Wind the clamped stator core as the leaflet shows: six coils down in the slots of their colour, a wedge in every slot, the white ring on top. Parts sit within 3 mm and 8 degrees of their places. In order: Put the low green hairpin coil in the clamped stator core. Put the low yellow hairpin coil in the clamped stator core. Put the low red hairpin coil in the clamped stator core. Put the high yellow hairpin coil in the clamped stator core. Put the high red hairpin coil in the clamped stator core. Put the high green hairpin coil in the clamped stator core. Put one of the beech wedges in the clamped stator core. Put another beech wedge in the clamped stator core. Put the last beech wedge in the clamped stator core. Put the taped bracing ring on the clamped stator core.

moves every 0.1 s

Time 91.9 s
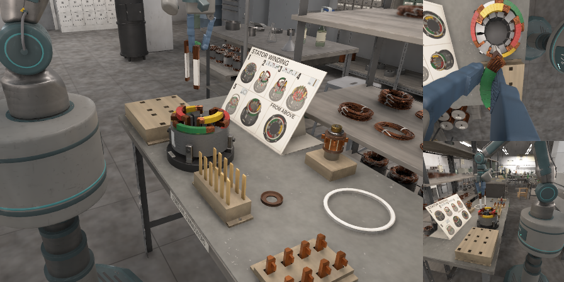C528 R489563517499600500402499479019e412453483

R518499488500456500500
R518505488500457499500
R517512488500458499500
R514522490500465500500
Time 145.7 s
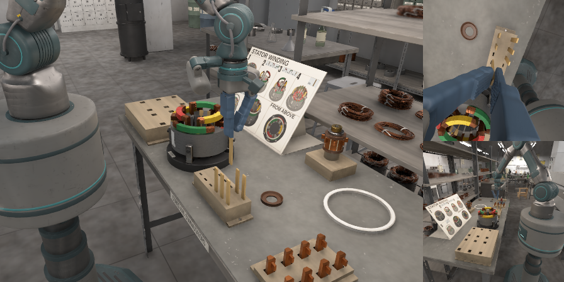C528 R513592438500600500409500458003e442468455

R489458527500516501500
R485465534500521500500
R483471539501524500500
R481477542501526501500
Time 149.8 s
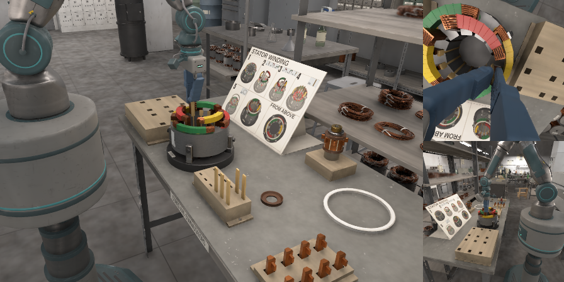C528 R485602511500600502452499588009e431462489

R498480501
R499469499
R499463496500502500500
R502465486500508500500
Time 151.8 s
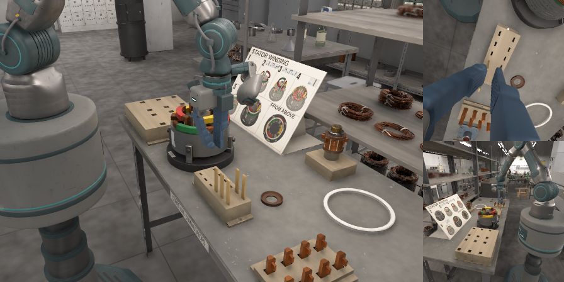C528 R505604434501600501585499553013e442469452

R501542490499506499500
R499535496
R497526498
R497513499
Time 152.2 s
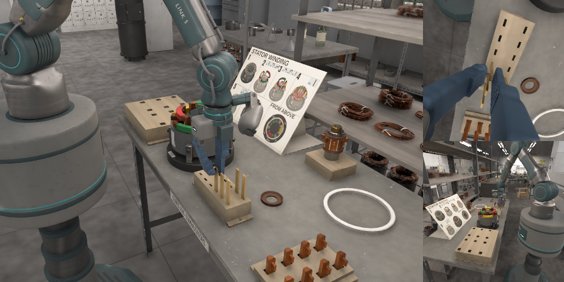C528 R505620431501600501588498548013e451478447

R498503500
hold
hold
R499499500500500500487
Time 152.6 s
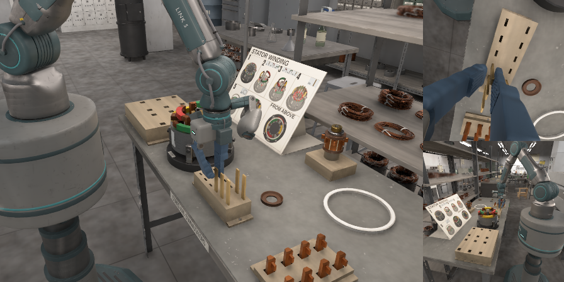C528 R505621431502600500588498548013e452478447

hold
hold
hold
hold
hold
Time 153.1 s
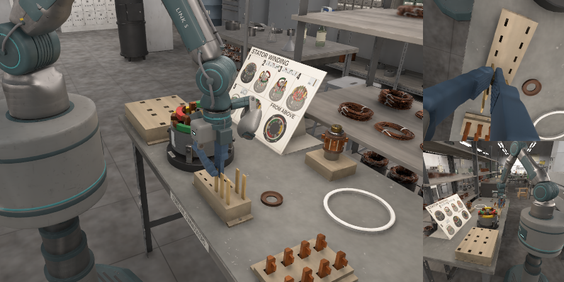C528 R505621431502600500588498548003e452478447

R499497500
R499486500
R499472500
R498458500
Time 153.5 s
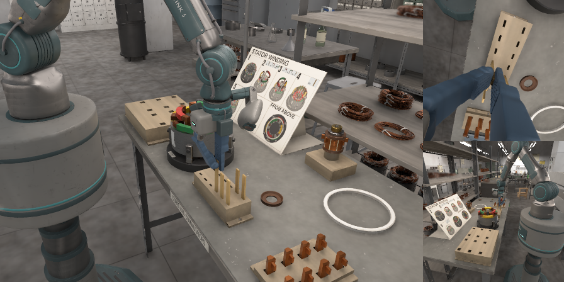C528 R505616431502600500588498548003e448475448

R498451502500499500500
R496449509500495501500
R494451519500490501500
R492457530500484500500
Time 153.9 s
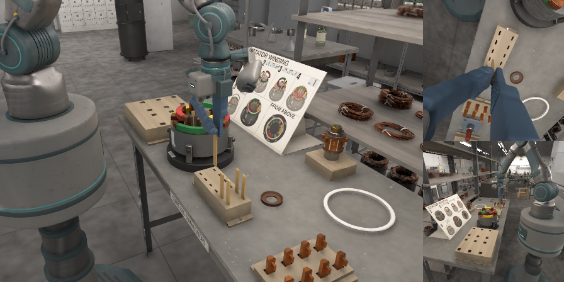C528 R504592437502600500582499557003e436464454

R489464538501480500500
R488470542501477501500
R487473545501475501500
R486476547501474501500
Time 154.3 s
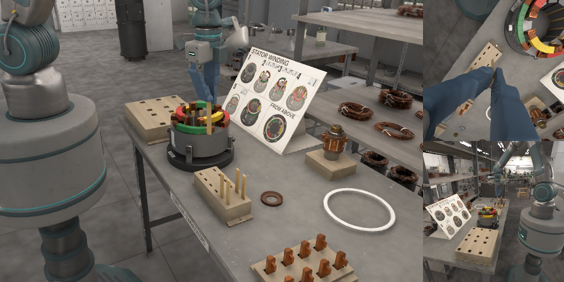C528 R499579456502600500557499582003e425457464

R486479548501474500500
R486483550502473500500
R486487550502473501500
R487497546501475501500
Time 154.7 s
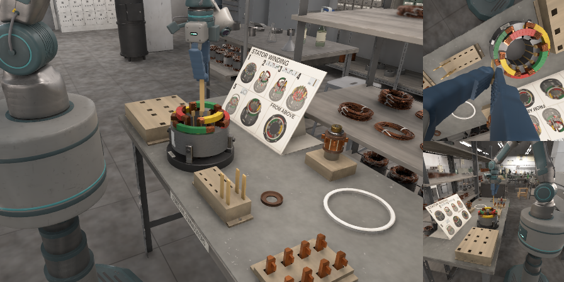C528 R494573477501600501521499598003e416453471

R489508539501479500500
R492523526501486500500
R495534513501492500500
R497537505
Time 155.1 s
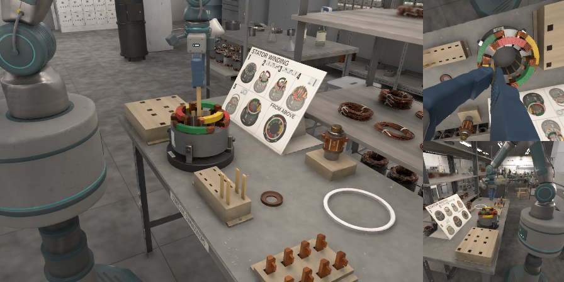C528 R492584487500600501502499600003e421455475

R498530501
R498516500
hold
hold
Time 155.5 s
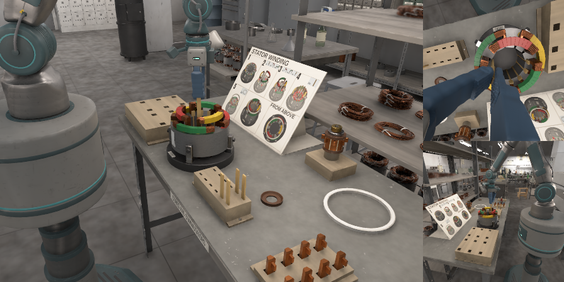C528 R492591487501600502502498600003e426457476

R498499500
R499500499
R499501496500500501500
R499501494
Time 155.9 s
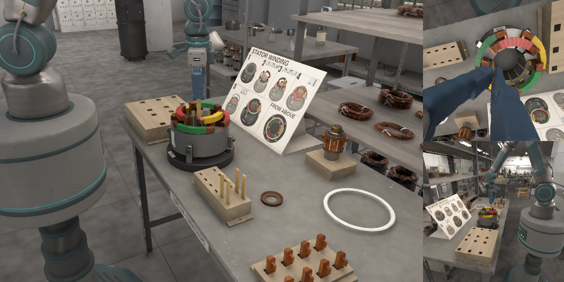C528 R492591486500600502502498600003e426458476

R499502496
R498503499
R498504500
R499504500
